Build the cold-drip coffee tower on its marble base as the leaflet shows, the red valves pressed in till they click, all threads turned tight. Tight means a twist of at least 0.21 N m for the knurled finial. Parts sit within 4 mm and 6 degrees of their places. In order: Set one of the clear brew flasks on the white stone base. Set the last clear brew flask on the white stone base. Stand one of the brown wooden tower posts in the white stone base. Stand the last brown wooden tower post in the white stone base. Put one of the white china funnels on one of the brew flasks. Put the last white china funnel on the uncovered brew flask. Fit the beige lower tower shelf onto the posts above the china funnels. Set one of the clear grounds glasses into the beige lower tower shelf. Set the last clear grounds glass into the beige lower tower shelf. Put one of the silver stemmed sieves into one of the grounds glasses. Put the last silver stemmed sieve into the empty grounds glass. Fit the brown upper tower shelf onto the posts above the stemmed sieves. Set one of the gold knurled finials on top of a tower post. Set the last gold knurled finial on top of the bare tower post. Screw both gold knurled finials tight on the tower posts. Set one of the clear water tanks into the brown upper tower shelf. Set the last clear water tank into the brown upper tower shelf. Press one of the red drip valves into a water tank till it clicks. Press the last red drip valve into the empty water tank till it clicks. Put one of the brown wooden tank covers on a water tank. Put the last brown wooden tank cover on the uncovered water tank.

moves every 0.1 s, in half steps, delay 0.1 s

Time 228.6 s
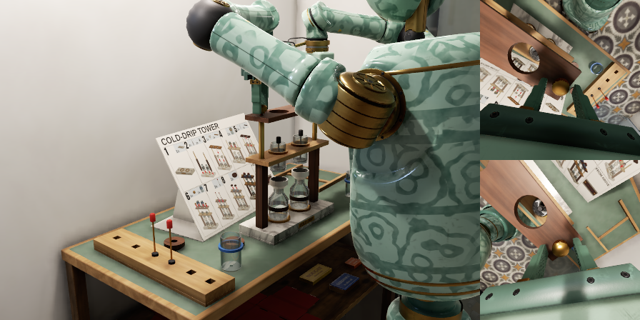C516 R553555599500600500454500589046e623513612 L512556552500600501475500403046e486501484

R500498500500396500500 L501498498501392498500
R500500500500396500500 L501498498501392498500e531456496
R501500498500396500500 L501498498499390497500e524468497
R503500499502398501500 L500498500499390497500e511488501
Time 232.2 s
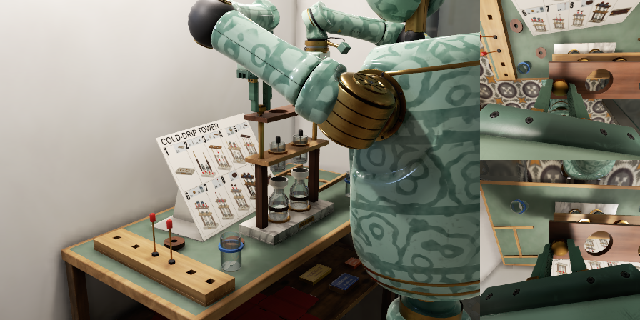C516 R553555599500600500448500415027e622516613 L512555552500600500588500548027e487500484

R500500500498612499500 L501502498499612502500
R501500498500612500500 L501504498499612502500
R501500498500614500500e511464488 L499504497501612503500
R501500498500612500500 L501504498501612503500
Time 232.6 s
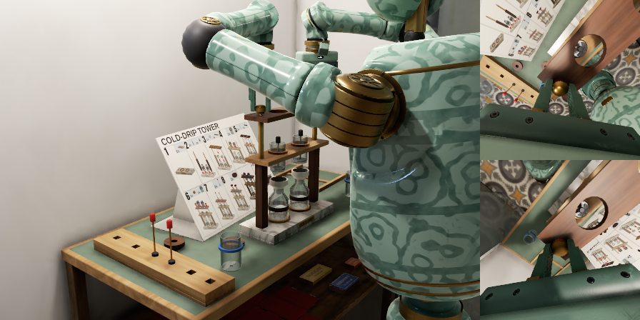C516 R553555599500600500402500480027e624510611 L512555552501600500595500468027e483510486

R498500499500612500500 L500504500500614504500e495552518
R500500500500612500500 L500504500500614504500
R500500500499614502500 L500504500501614503500
R500500500499614502500 L500504500501612503500e500528509
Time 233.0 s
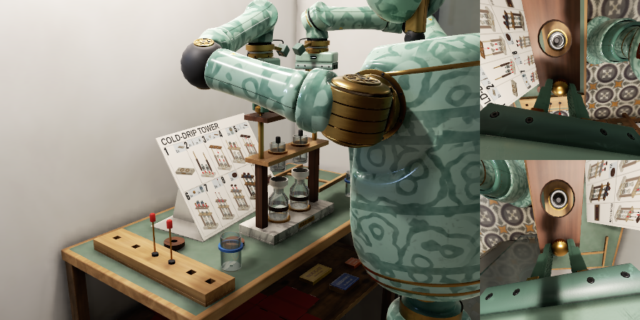C516 R553555599500600500426500567027e625501607 L512555552500600500530500405027e482522489

R500500500500612500500 L500504500501612503500e499514502
R500500500500612500500e501488494 L500504500502614501500e498504499
R500500500500612500500e500500500 L501504498502614501500e498502499
R500500500497614501500e500500500 L503504499502614501500e498502499
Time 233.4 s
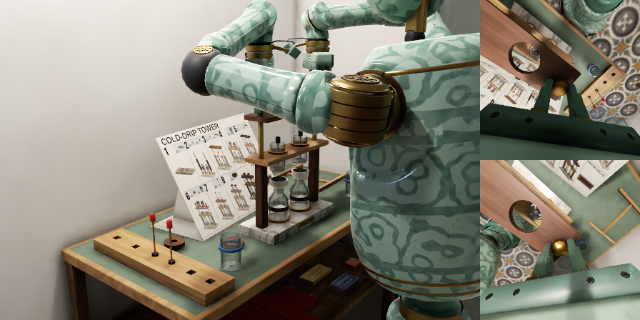C516 R553555599500600501489499599027e625497605 L512555552500600500459501409027e482523490

R501500498497614501500e500498500 L503506499501612503500e499504502
R501500498500612500500e501504503 L502506501501612503500e499506502
R499500497498612499500e499504502 L500506500500614500500e500506500
R498500499497614501500e500498500 L501506498499614502500e499504502
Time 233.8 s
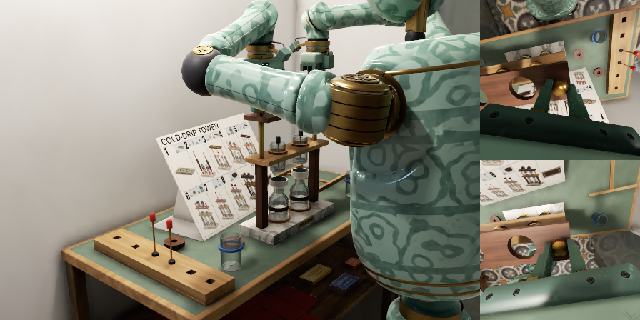C516 R553555599500600501566499575027e625497605 L512555552500600501405500468027e482523490

R498500499499614502500e500500500 L501506498499614502500e500502500
R501500498499612502500e502502501 L501506498501612503500e500502500
R500500500499612502500 L500506500499612502500e500502500
R500502500499614502500 L500506500499614502500
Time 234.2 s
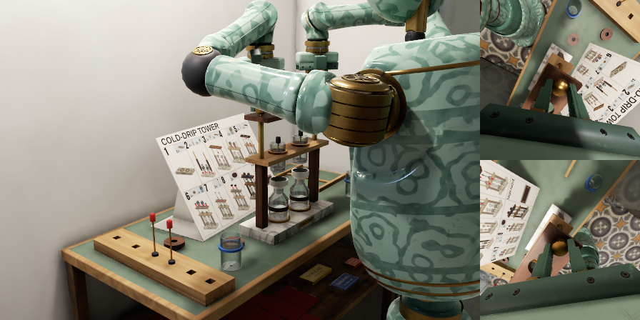C516 R553555599500600500600500502027e625497605 L512555552500600501412500548027e482524490

R498502499499614502500e497476485 L501506498499614502500
R498502499500606500500e498486490 L501506498501606503500
R500500500500568500500 L500506500499568502500
hold
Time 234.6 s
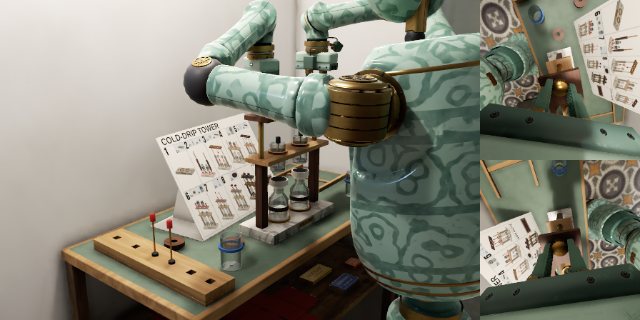C516 R553556599500600500573500431027e625492602 L512555552500600501471499596027e483529492

L501506498500504500500
R500500500500500500500 L501506498
hold
R500500500500500500519 L500506500500498500519
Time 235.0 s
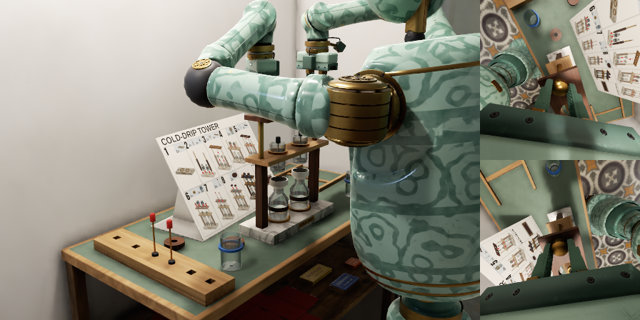C516 R553556599500600500570500428027e625492602 L512555552500600501476499597027e483530492

hold
hold
hold
R501498498500498500500 L503498499500498500500
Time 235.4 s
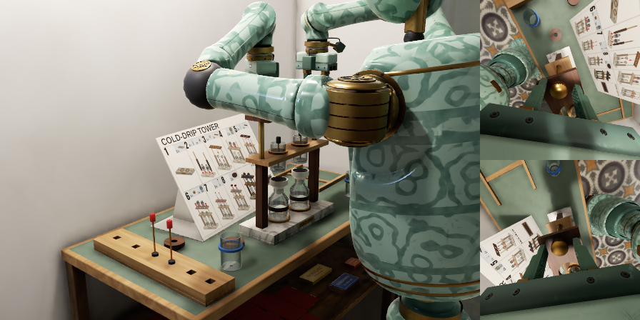C516 R553556599500600500570500428046e625492602 L512556552500600501475499597046e483530492

R500500500500462500500 L503498499500464500500
R500500500500418500500 L503498499500418500500
R501500498500394500500 L500498500500392500500
R501500498500388500500 L500498500501388498500
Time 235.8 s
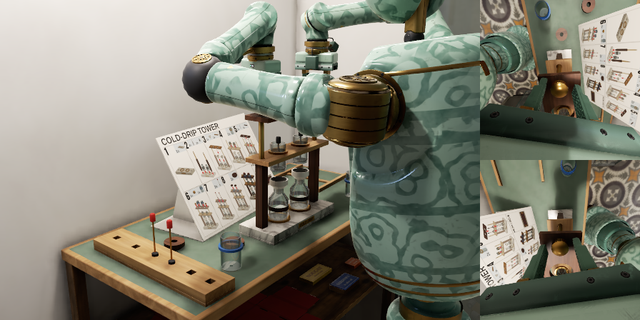C516 R553556599500600500592500460046e625495604 L512556552500600500441499581046e482527491

R503500499500388500500 L500498500501388498500
R500500500500388500500 L500498500501388498500
R500500500500386500500 L500498500501388498500
R500500500502386501500 L500498500501388498500
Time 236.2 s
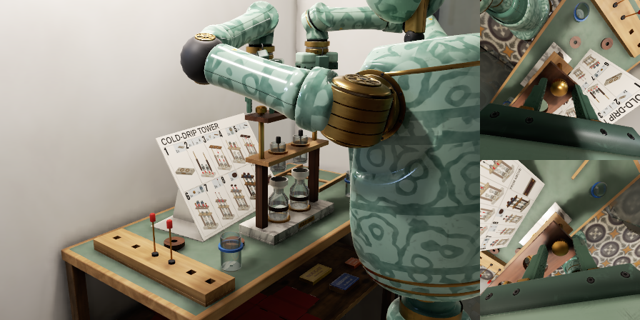C516 R553556599500600500592500540046e625502608 L512556552500600500401500511046e482517488

R501498498502388501500 L501498498501388498500
R503498499501388498500 L501498498501386498500
R501500498501388498500 L500498500501388498500
R500500500500388500500 L502498501499388497500
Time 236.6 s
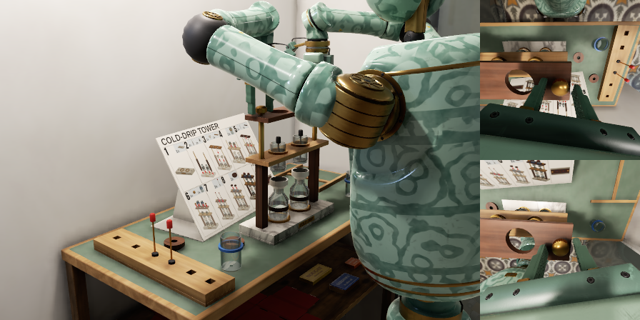C516 R553556599500600500522500597046e624510611 L512556552500600501432500427046e485505484

R501500498500386500500 L502498501499388497500
R503500499500386500500 L500496500501388498500
R501500498500388500500 L501496498501388498500e527450492
R500498500502388501500 L501498498499386497500
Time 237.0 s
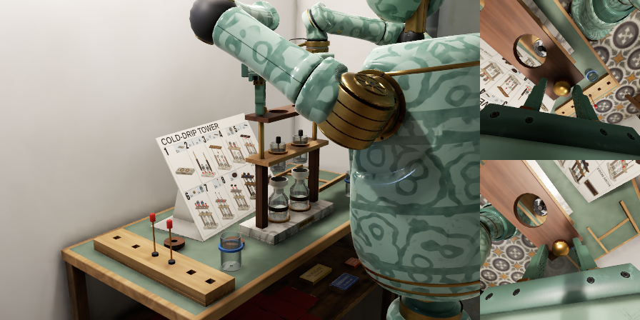C516 R553556599500600500452500588046e623515613 L512556552500600501498501400046e488499483

R501498498502388501500 L501498498499388497500
R501500498500388500500 L500498500499388497500e517478498
R501500498500386500500 L500498500501388498500e504494500
R500500500502386501500e495514502 L501500498498386499500e500500500
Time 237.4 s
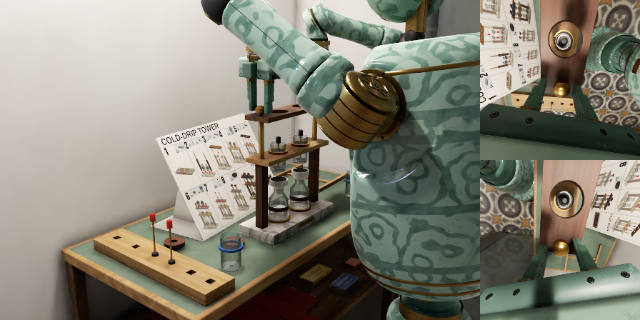C516 R553555599500600500403500524046e621521614 L512556552500600500572500431046e493490482

R500500500502388501500e497502501 L501498498499386497500e500500500
R501500498500388500500e498498499 L501498498501388498500e504496500
R501498498500386500500e500498500 L501498498501388498500e503496499
R501498498502386501500e500500500 L501500498499388497500e502498501
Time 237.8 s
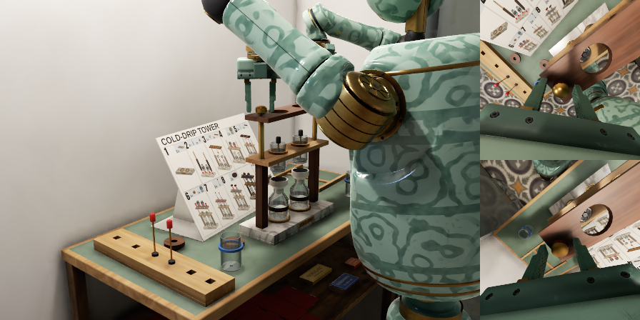C516 R553556599500600499417500444046e620523614 L512556552500600501600500507046e494490482

R501498498502388501500e500502500 L500500500499388497500e501500503
R500500500500388500500e500500500 L500500500501386498500e500500500
R500500500500388500500e500498500 L501498498501386498500e500500500
R501498498500386500500e502498501 L501498498499386497500e498502499
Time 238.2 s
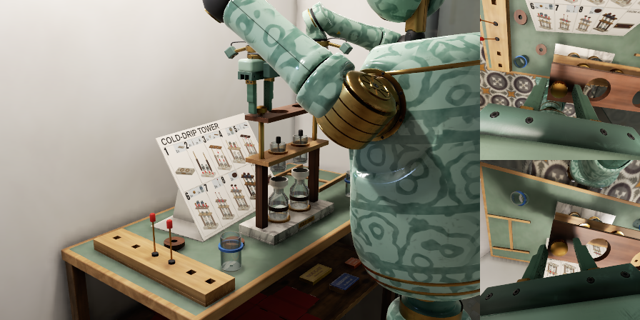C516 R553556599500600500485500401046e620523614 L512556552500600500563500578046e494489482

R503498499500386500500e500500500 L500498500499388497500e500500500
R502498501500386500500 L502500501501388498500
R500500500500388500500 L503498499501388498500
R501500498500390500500 L503498499501390498500
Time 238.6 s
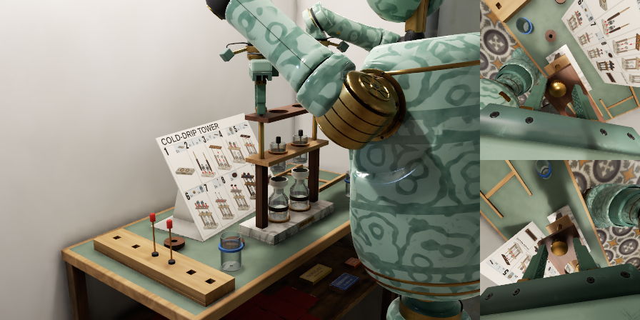C516 R553555599500600500563500422046e620524614 L512556552500600500485500599046e495488482

R501498498500424500500 L501498498501424498500
R501498498500468500500 L498498499500468500500
hold
R500500500500502500460 L501498498500500500460
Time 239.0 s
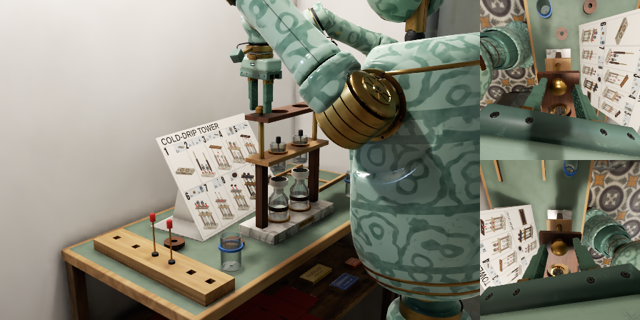C516 R553555599500600500590500457046e618528615 L512556552500600500443500582046e501483482

R500500500500502500460 L501498498500502500460
R501500498500500500460 L501500498500502500463
R501498498500500500490 L500500500
R501498498500504500490 L500500500500502500500
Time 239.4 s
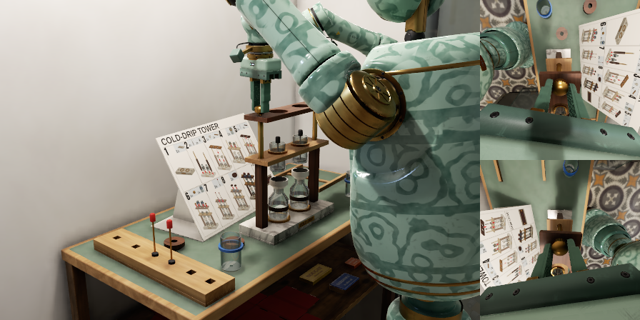C516 R553555599500600500590500457027e618528615 L512556552500600500444500583027e501483482

R501500498500538500490 L501500498500536500500
R501500498500580500500 L501500498501582503500
R500500500500606500500 L501500498501606503500
R500500500500612500500 L500500500499612502500
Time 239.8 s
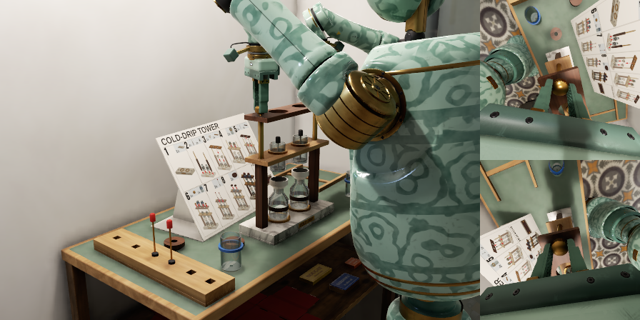C516 R553555599500600500567500426027e619526615 L512556552500600500479500598027e498485482

R500500500500612500500 L500502500499612502500
R503500499500614500500 L500502500499614502500
R501500498500614500500 L501502498501612503500
R501500498500612500500 L501502498499612502500
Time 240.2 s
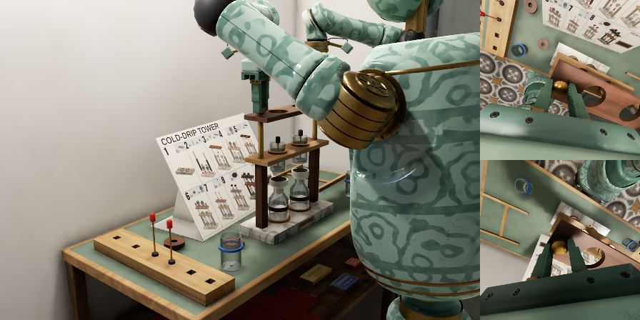C516 R553555599500600500491500400027e621519614 L512556552500600500558500582027e490495483

R500500500500612500500 L501502498499614502500
R500500500500612500500 L500502500499612502500
R501500498500614500500e508464489 L500504500499612502500
R501500498500614500500 L501504498501614503500
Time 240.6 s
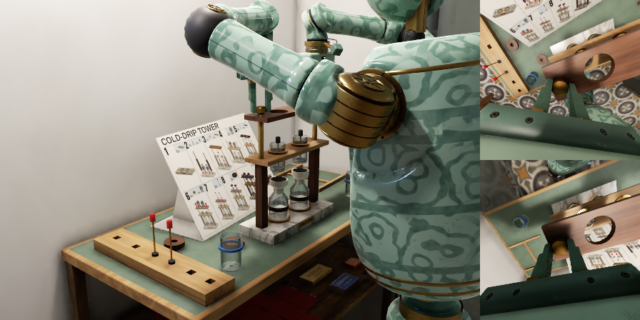C516 R553556599500600500421500439027e623513612 L512556552501600500599499513027e485505484

R501500498499614502500 L501504498501614503500
R500500500497612501500 L500504500501612503500
R500500500498612499500 L500504500500612504500
R498500499500612500500 L501504498500614504500e496552516
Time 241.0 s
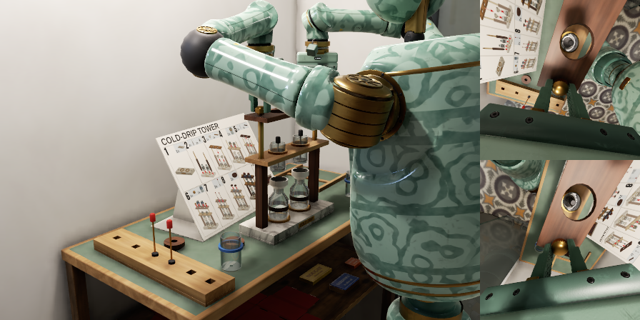C516 R553556599500600500402500518027e625506610 L512556552501600500576500435027e482514487

R499500497500612500500 L501504498501614503500
R501500498500612500500e503462481 L500504500502612501500e499538511
R501500498499612502500e503474486 L502504501502612501500e500518504
R500500500499612502500e501488494 L502506501501614503500e499506502
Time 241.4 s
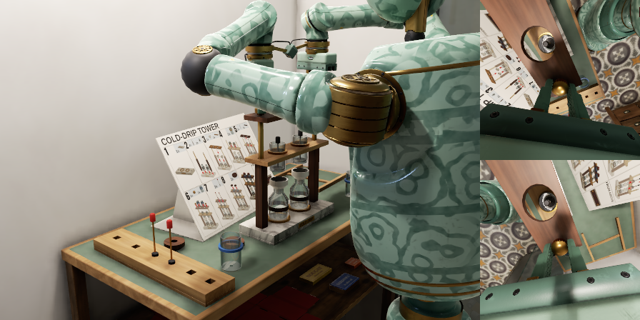C516 R553556599500600501447500585027e625499606 L512556552501600500504500400027e482523489

R500500500497614501500e499496497 L503506499501614503500e500504500
R500500500497614501500e500500500 L501506498502612501500e498506499
R498500499498612499500e499504502 L501506498502612501500e498506499
R498500499498612499500e499504502 L500506500502614501500e500506500
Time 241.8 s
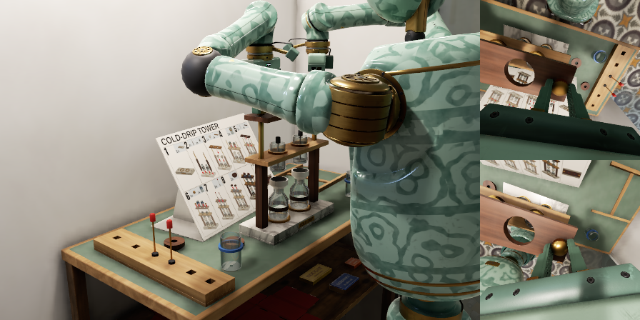C516 R553556599500600500527500596027e625497605 L512556552500600501429501429027e482524490

R500502500497614501500e502500501 L500506500501614503500e499502502
R501502498499614502500e504502502 L500506500501614503500e500500500
R501502498499614502500e502502501 L501506498499614502500e500502500
R498502499497612501500e502502501 L500506500499612502500e501504503
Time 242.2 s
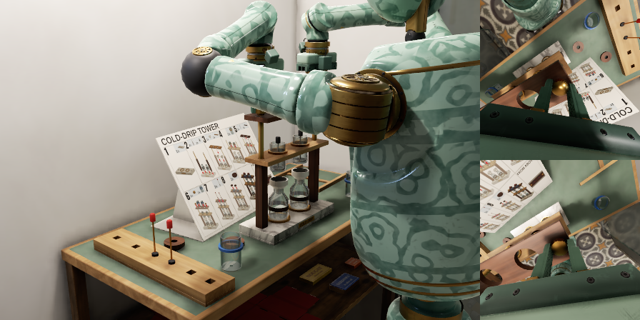C516 R553556599500600501589500546027e625497605 L512556552500600501400500505027e482524489

R498502499497614501500 L500506500501614503500e502506505
R500502500499614502500e501488494 L500506500501614503500e500512504
R500502500500614500500 L501506498501614503500
R500502500499610502500e500480487 L501506498499610502500
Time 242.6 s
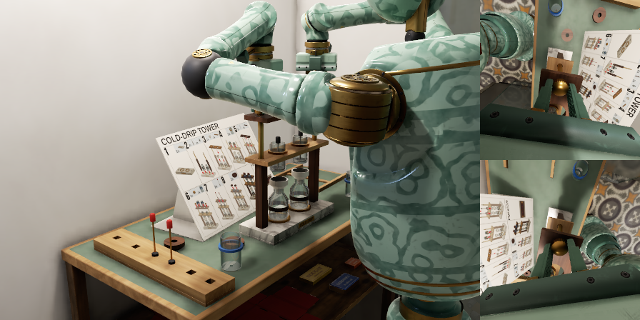C516 R553556599500600500594500465027e625495604 L512556552501600500436500577027e482525490

R500502500500576500500 L500506500499576502500
R500502500500532500500 L502506501499532502500
hold
L503506499500500500500
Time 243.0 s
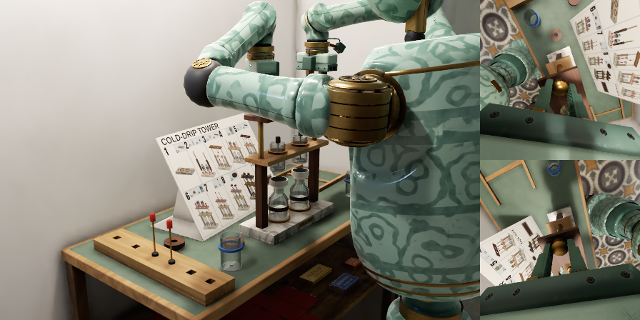C516 R553556599500600500569500428027e625492602 L512556552500600500476500597027e483529492

hold
R500502500500498500519 L500506500500500500519
hold
R500500500
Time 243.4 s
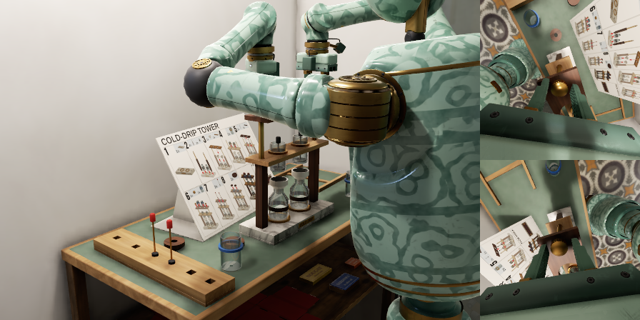C516 R553556599500600500570500428046e625492602 L512557552500600500476500597046e483530492

hold
R501498498500498500500 L504498497500496500500
R501498498500464500500 L503498499500464500500
R501500498500422500500 L500498500500424500500
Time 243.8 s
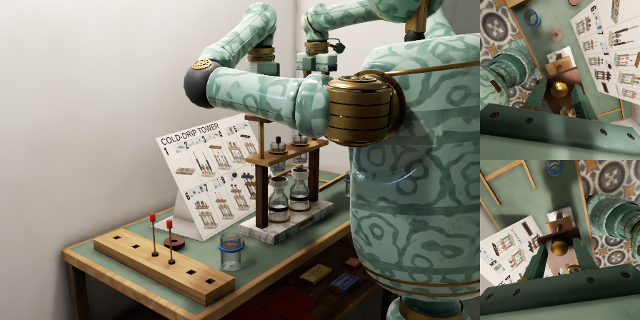C516 R553556599500600500572500431046e625492602 L512557552500600500472500596046e483530492

R500500500500398500500 L500498500501400498500
R502500501500394500500 L500498500501394498500
R501498498500394500500 L500498500501394498500
R501500498502392501500 L500498500501394498500
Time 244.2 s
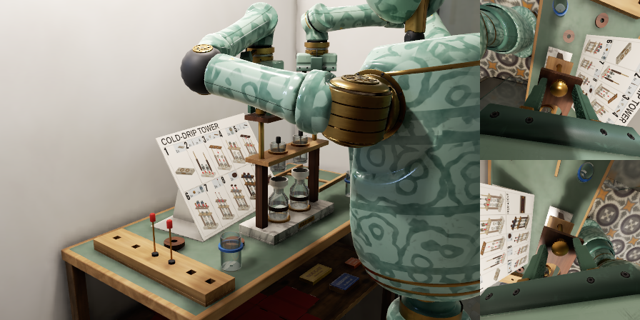C516 R553556599500600500600500506046e625500607 L512557552500600500411500546046e482520488

R500500500502392501500 L501498498501394498500
R502500501500392500500 L501498498501394498500
R501498498500392500500 L500498500501394498500
R501500498500392500500 L500498500499394497500
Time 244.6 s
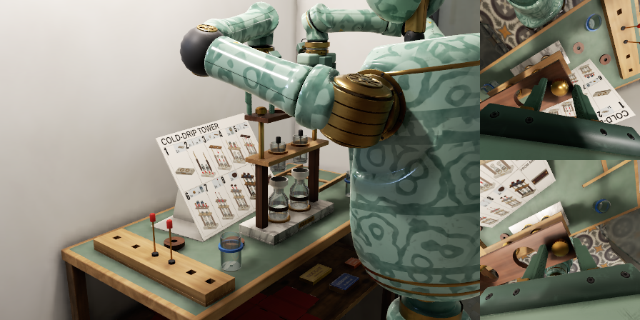C516 R553556599500600500566500575046e625507610 L512557552500600501405500470046e483511486

R501500498501392498500 L502498501499394497500
R501500498501394498500 L502498501500396500500
R500498500500394500500 L501498498500394500500
R502500501500392500500 L501498498501394498500
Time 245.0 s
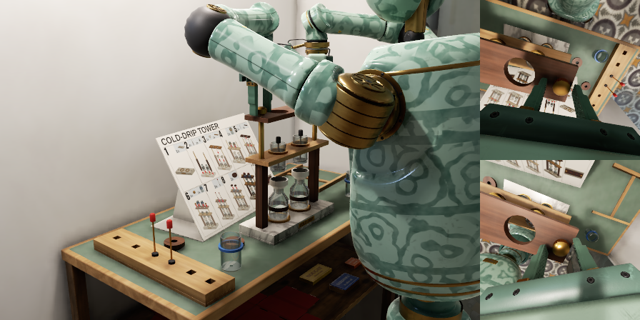C516 R553556599500600500503500600046e624511611 L512557552500600501445500416046e485504484

R503500499502392501500 L500498500501394498500
R501500498502394501500 L500498500499396497500e528454494
R501498498500394500500 L501498498499394497500
R501500498500392500500 L501496498499394497500
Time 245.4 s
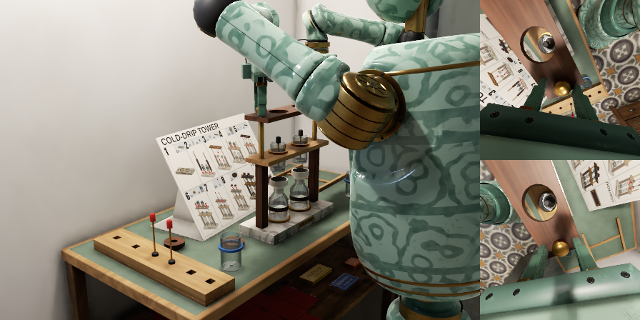C516 R553556599500600500431500572046e623517613 L512557552500600500520500402046e490495483

R500500500500392500500 L501498498501394498500e514480498
R500500500500392500500 L500498500501396498500e506492501
R498500499502394501500e495514502 L500500500499396497500e502498501
R501500498502394501500 L501498498499394497500e501500503
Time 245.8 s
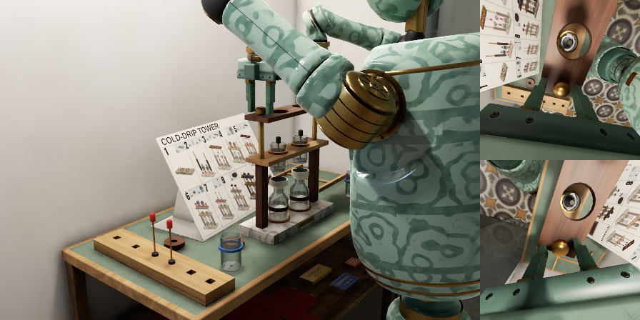C516 R553556599500600500400500492046e620524614 L512557552500600500588500452046e494490482

R503498499502392501500e500500500 L501498498499394497500e497504501
R501498498500392500500e501494498 L501498498501394498500e498502499
R500498500500392500500e500494500 L500500500501392498500e500500500
R501498498500392500500e500498500 L503498499499394497500e500500500
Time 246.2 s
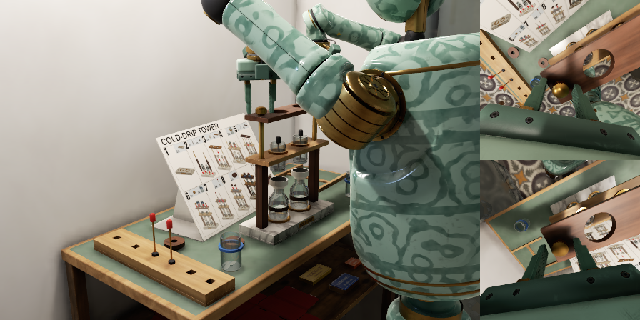C516 R553556599500600500429500430046e620524614 L512556552500600501598500519046e494490482

R501500498500392500500e500502500 L503498499499394497500e499502502
R501500498502392501500e500500500 L501500498499394497500e499502502
R500500500502394501500e500502500 L500500500501394498500e497504501
R500498500500394500500e500502500 L500498500501394498500e502498501
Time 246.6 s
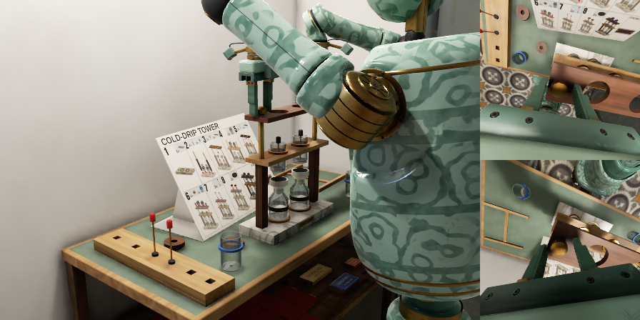C516 R553556599500600500500500400046e620524614 L512557552500600500556500583046e494490482

R501498498500392500500 L501498498501394498500e509490500
R501498498500392500500 L501498498499394497500
R503500499500392500500 L501500498499394497500
R500500500500396500500 L500498500501396498500
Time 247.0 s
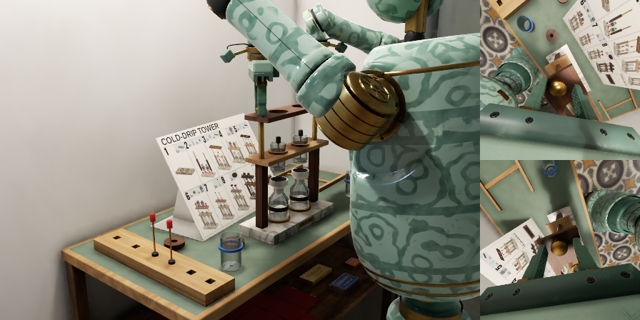C516 R553556599500600500577500437046e618528615 L512556552500600500473500596046e498486482

R501500498500428500500 L501498498500428500500
R501498498500470500500
L500498500500496500500
R500500500500500500460 L500500500500500500460
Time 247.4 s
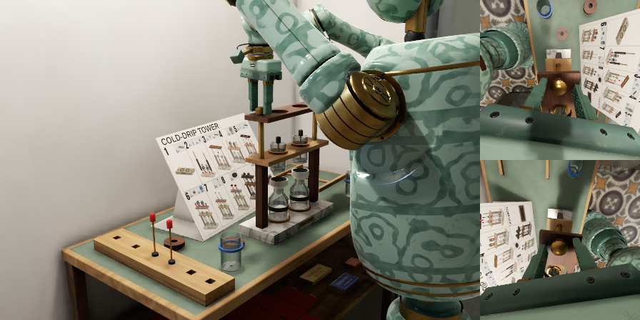C516 R553556599500600500594500465046e617531615 L512556552500600500444500583046e501483482

R500500500500502500460 L501500498500500500460
R500500500500502500466 L501500498500502500460
L500498500500502500490
R501498498500502500500 L500498500500504500490
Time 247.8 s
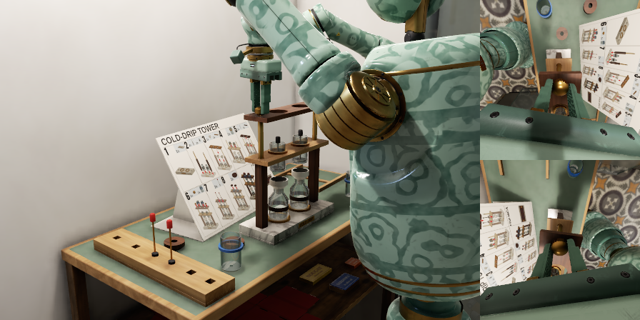C516 R553556599500600500593500464027e617531615 L512556552500600500444500583027e501483482

R501498498500536500500 L501500498500536500490
R501500498500580500500 L501500498501578503500
R501500498500604500500 L501500498501604503500
R501500498500608500500 L500500500499610502500
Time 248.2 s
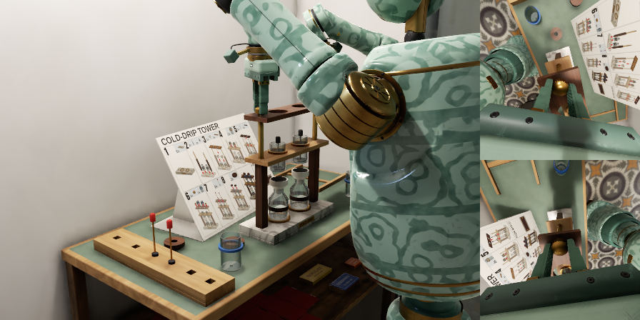C516 R553556599500600500567500426027e619527615 L512556552500600500488500599027e496488482

R502500501500610500500 L500500500499610502500
R502500501498610499500 L500500500500608500500
R501500498498610499500 L501500498500608500500
R501500498498610499500 L501502498502610501500
